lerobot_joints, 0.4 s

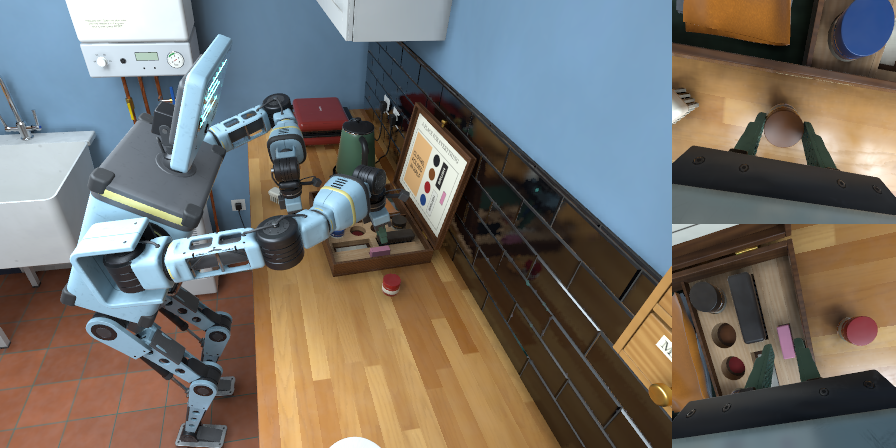R joints 127 2 -91 52 -92 82 -141, 665 3 103, 27 7 -96, 22 -98 -1, 29. L joints 135 37 -103 127 -89 80 -84, 412 133 41, 14 2 -99, 14 -99 0, 49. Torso joints 397. Base. Camera 482 -946 885, 4 79 -62, 100 -2 3
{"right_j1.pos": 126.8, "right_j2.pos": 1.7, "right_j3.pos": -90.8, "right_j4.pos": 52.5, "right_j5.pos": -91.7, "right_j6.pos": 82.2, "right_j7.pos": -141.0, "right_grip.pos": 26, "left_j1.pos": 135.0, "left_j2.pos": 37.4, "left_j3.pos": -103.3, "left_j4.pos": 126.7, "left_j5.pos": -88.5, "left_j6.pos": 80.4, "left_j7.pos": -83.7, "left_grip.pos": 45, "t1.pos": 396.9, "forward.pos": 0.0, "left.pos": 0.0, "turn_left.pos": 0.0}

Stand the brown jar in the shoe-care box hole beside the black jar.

{"right_j1.pos": 126.7, "right_j2.pos": 4.1, "right_j3.pos": -90.9, "right_j4.pos": 55.6, "right_j5.pos": -92.2, "right_j6.pos": 81.4, "right_j7.pos": -140.3, "right_grip.pos": 33, "left_j1.pos": 135.9, "left_j2.pos": 37.4, "left_j3.pos": -102.3, "left_j4.pos": 126.5, "left_j5.pos": -87.0, "left_j6.pos": 81.2, "left_j7.pos": -84.0, "left_grip.pos": 35, "t1.pos": 396.8, "forward.pos": 0.0, "left.pos": 0.0, "turn_left.pos": 0.0}
